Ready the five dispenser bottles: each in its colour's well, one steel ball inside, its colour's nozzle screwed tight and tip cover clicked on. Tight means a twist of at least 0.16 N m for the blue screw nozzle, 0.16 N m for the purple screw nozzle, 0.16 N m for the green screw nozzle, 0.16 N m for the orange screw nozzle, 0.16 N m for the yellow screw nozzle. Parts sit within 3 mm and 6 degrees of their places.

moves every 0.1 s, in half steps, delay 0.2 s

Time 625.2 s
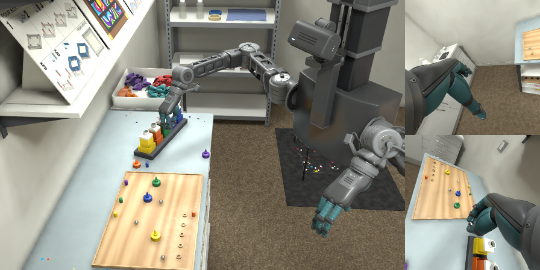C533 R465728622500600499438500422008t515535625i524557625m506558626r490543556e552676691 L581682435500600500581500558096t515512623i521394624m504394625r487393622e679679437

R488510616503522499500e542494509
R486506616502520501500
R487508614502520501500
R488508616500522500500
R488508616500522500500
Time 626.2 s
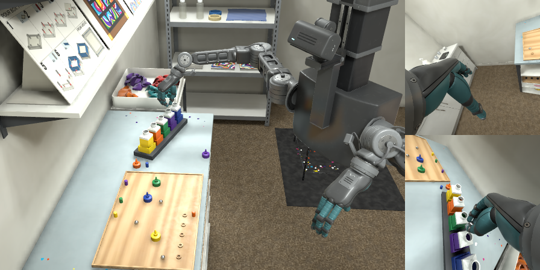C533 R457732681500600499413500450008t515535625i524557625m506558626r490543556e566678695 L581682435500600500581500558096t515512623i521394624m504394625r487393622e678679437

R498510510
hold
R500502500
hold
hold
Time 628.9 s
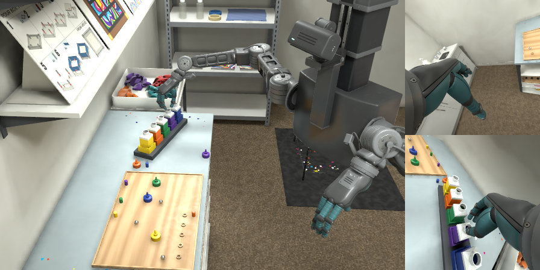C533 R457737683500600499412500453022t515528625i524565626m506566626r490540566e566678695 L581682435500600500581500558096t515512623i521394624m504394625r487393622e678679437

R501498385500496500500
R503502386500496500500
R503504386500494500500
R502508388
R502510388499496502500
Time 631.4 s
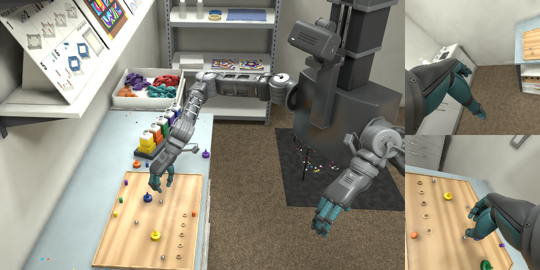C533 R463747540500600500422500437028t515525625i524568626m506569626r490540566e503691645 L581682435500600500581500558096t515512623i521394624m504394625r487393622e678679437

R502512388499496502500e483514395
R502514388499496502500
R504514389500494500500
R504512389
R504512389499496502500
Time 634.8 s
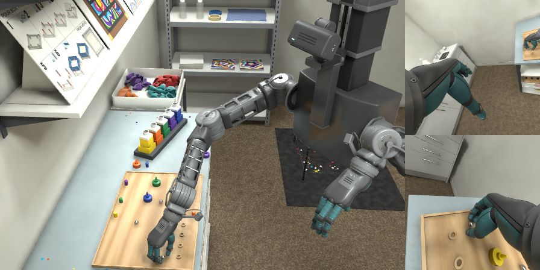C533 R467771481500600500428500431022t514527625i524563626m506564626r490540566e506705585 L581682435500600500581500558096t515512623i521394624m504394625r487393622e678679437

R499504502i500495500m500496500
Rt501506499i500495500m500495500
R500502500t500503499i499497500m500499499
Rt500507498i499499499m500498499r500500499
Rt501511497i499498498m500496498r500500497
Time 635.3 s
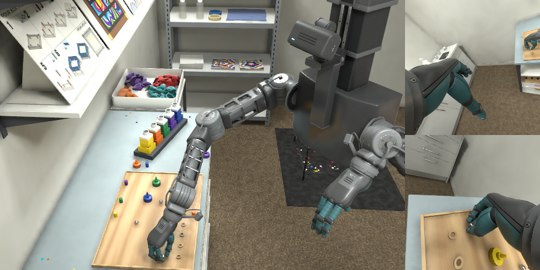C533 R467771481500600500428500431010t515532625i524554626m506558626r490540566e506705585 L581682435500600500581500558096t515512623i521394624m504394625r487393622e679679437

Ri499497498
Rm499495498r500500497
Ri499496499r500500497
R500486500
R500460500r500500497
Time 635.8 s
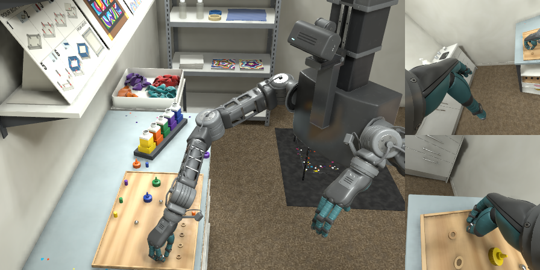C533 R467771481500600500428500431008t515533624i524554625m506559626r490540563e506705585 L581682435500600500581500558096t515512623i521394624m504394625r487393622e678679437

R498430510
R497412533m500494498r500501497
R495420563500502500500t500506498i499498499m500496498
R494448591m500495498r500501499e472472597
R493474608501502498500t500507498i499497499r500501500
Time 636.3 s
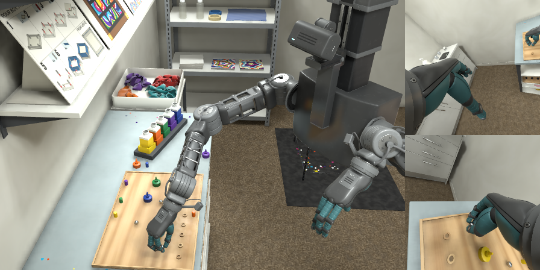C533 R466758484499600500428500431007t515534624i524554625m506559626r490541559e503701590 L581682435500600500581500558096t515512623i521394624m504394625r487393622e678679437

R492484616501502498500t500508498r500501499
R490484615501502498500t500509498
R490486615501502498500r500501499
R492488616501502498500m500494498e512482609
R492488616501504498500e518478605
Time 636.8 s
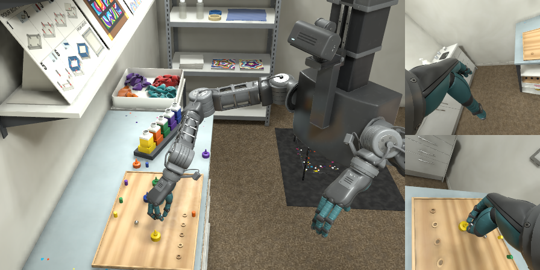C533 R464749510499600500426499433008t515534624i524554625m506558626r490542557e498696617 L581682435500600500581500558096t515512623i521394624m504394625r487393622e678679437

R490486615
R491486613
R491486613500502500500
R492486616
R492486616501502498500
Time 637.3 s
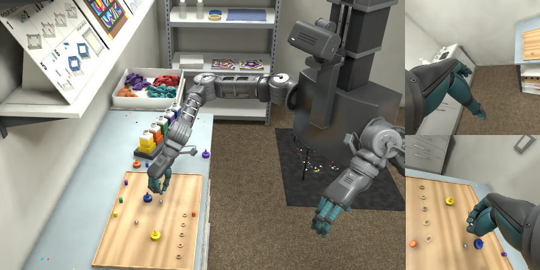C533 R461746540500600500425500434007t515534625i524554625m506558626r490543556e503692645 L581682435500600500581500558096t515512623i521394624m504394625r487393622e678679437

R490486615501502498500
R491486613500502500500
R493486614500504500500
R493486614
R491486613
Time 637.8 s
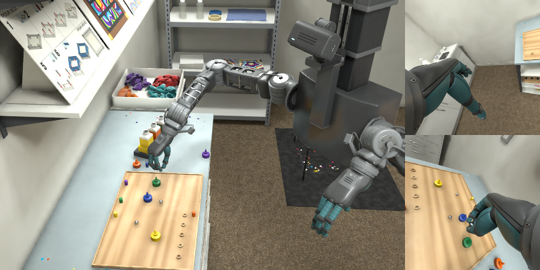C533 R458742570500600500424500436007t515534625i524554625m506558626r490543556e517686668 L581682435500600500581500558096t515512623i521394624m504394625r487393622e678679437

R490486615500502500500t499508498m500494497
R490486615
R490486615501504498500e563484540
R491486613
R491486613500502500500
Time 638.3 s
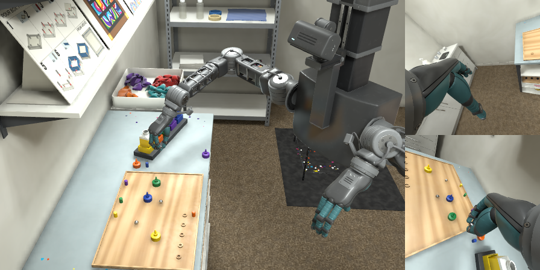C533 R456738600499600500422499437008t514533625i524554625m506558626r490543556e534678683 L581682435500600500581500558096t515512623i521394624m504394625r487393622e678679437

R492488616500502500500
R492488616
R492488616500504500500
R490490615e534506512
R490492615503502499500
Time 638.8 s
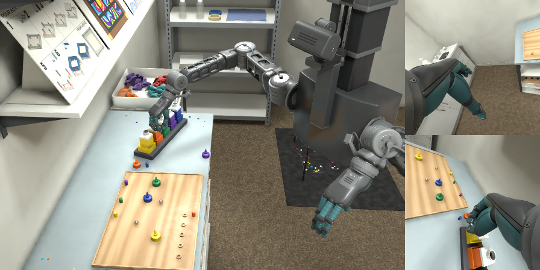C533 R453735630500600499421500439008t514533625i523553625m506558626r490543556e549675690 L581682435500600500581500558096t515512623i521394624m504394625r487393622e678679437

R491494613503502499500
R493496614
R495504600500502500500
R495520569500502500500
R497524538
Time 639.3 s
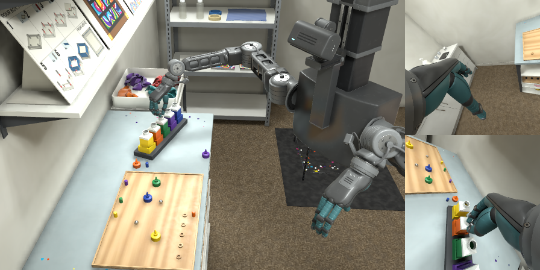C533 R450733659500600500419500441008t514533625i523553625m506558626r490543556e555676692 L581682435500600500581500558096t515512623i521394624m504394625r487393622e678679437

R497516516
hold
hold
R500500500
hold
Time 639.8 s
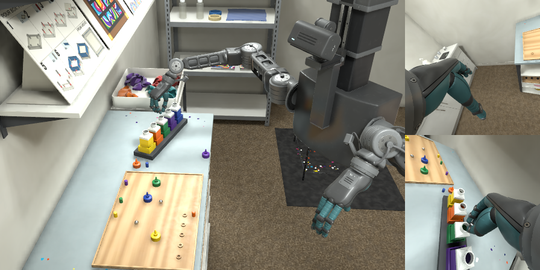C533 R449736670500600500419500441008t514533625i523553625m506558626r490543556e555677693 L581682435500600500581500558096t515512623i521394624m504394625r487393622e678679437

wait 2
R501508498
R502518496
R504522495
R503520497t500507498i500498499m500495498
R503512499t500502499i500499499m500498499
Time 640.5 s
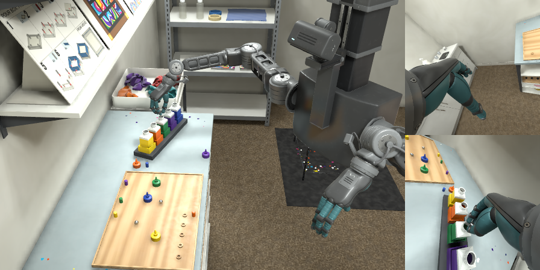C533 R449739669500600500419500441008t514533625i523553625m506558626r490543556e555677693 L581682435500600500581500558096t515512623i521394624m504394625r487393622e678679437

R500506500t500499500i500501500m500501500
Rt500497500i500504500m500503500
Rt500495500i500506500m500505500
Rt501495499i500510500m500506499r500498504
Rt501498500m500503500r500497506
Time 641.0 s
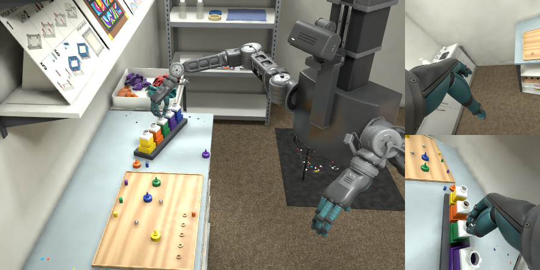C533 R450741669500600500419500441012t514531625i524556625m506561626r490543556e555677693 L581682435500600500581500558096t515512623i521394624m504394625r487393622e678679437

Rt501501500i500504501r500498507
Rr500499505
Rr500500503
Rr500500502
hold
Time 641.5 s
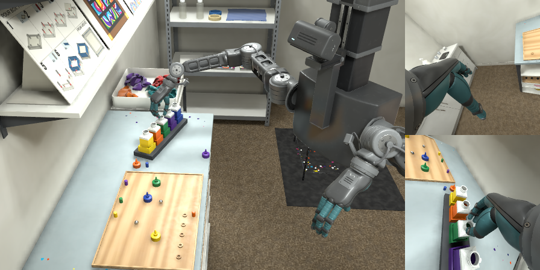C533 R450741669500600500419500441021t515529625i524564626m506565626r490540564e555677693 L581682435500600500581500558096t515512623i521394624m504394625r487393622e678679437

hold
R498476488
R496456472t500496500i500504500m501504500
R493460439
R491478407
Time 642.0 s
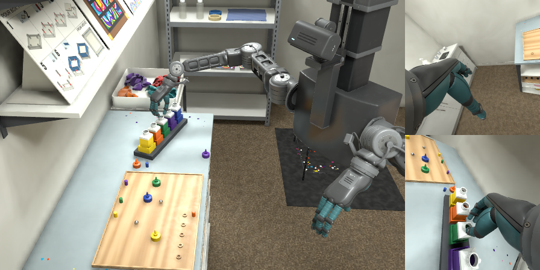C533 R449738668500600500419500441020t515529625i524564626m506565626r490540566e555677693 L581682435500600500581500558096t515512623i521394624m504394625r487393622e678679437

R489492387
R487498386
R487500386497498501500
R487500386
R487504386
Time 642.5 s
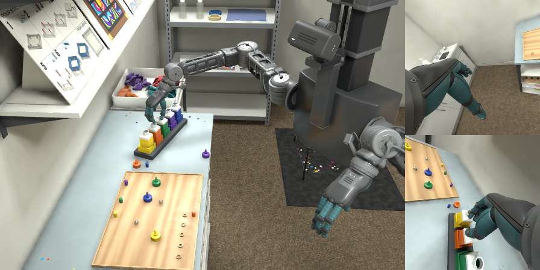C533 R447734643500600500419500441028t515525625i524568626m507568626r490540566e550675691 L581682435500600500581500558096t515512623i521394624m504394625r487393622e678679437

R489508387
R489512387
R489516387500498500500
R488522389
R488522389
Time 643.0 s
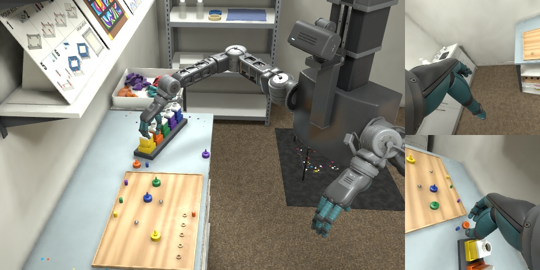C533 R445736613500600499419500441028t515525625i524568626m507568626r490540566e537677684 L581682435500600500581500558096t515512623i521394624m504394625r487393622e678679437

R488522389
R488522389
R488524389e436522436
R488522389
R488520391499498502500
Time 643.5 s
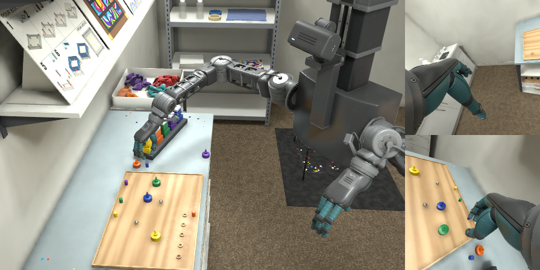C533 R443742584500600499420500440028t515525625i524568626m507568626r490540566e520684671 L581682435500600500581500558096t515512623i521394624m504394625r487393622e678679437

R488524389500498500500
R488524389
R488522389
R488522389
R488522389
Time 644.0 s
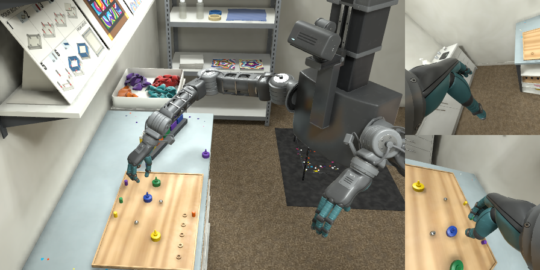C533 R440748555501600500420500440028t515525625i524568626m507568626r490540566e506690651 L581682435500600500581500558096t515512623i521394624m504394625r487393622e678679437

R490524389499498502500
R490528396e481514401
R491534423
R494534452
R497526481
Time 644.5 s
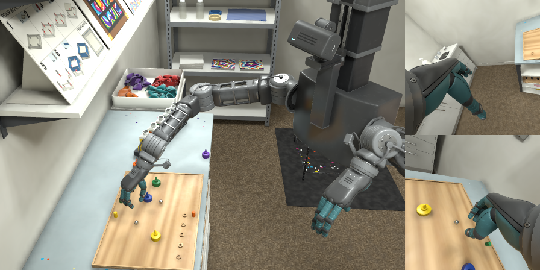C533 R438755527500600500421500439028t515525625i524568626m507568626r490540566e499696625 L581682435500600500581500558096t515512623i521394624m504394625r487393622e678679437

R499512493
hold
R501502498
hold
hold
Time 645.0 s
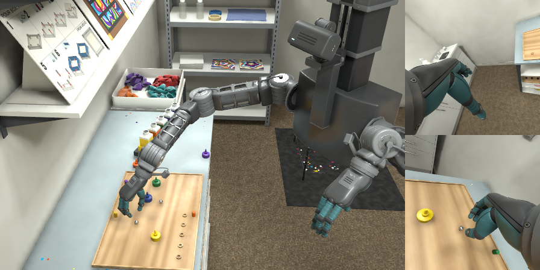C533 R437759523500600499421499439028t515525625i524568626m507568626r490540566e499698618 L581682435500600500581500558096t515512623i521394624m504394625r487393622e678679437

hold
R505520498
R509540493502500501500
R509550493
R503540497
R500526500
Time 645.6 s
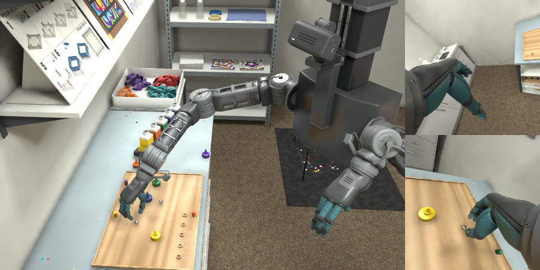C533 R438763522500600500421500439028t515525625i524568626m507568626r490540566e499700617 L581682435500600500581500558096t515512623i521394624m504394625r487393622e678679437

R500512500
hold
hold
hold
R500500500
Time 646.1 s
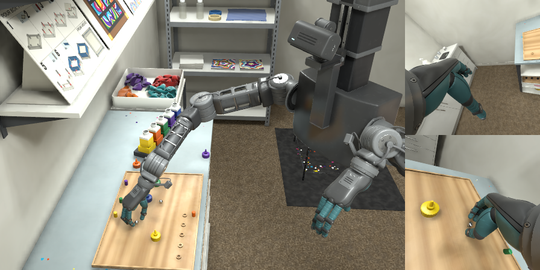C533 R439769522499600500421500439028t515525625i524568626m507568626r490540566e500702616 L581682435500600500581500558096t515512623i521394624m504394625r487393622e678679437

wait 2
R500506500501500498500
R500514500
R498516499t500507500i500494500m500494500
hold
R502506501i500493500m500494500
Rt500506500i500493500m500494500
